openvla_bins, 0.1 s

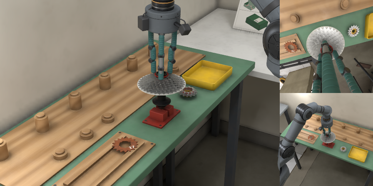R 65 -67 1400, 0 87 50, 10 -49 86, 41. Base. Camera 775, -3 -88 -48

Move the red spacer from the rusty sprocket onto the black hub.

128 129 128 128 128 128 72 128 128 128
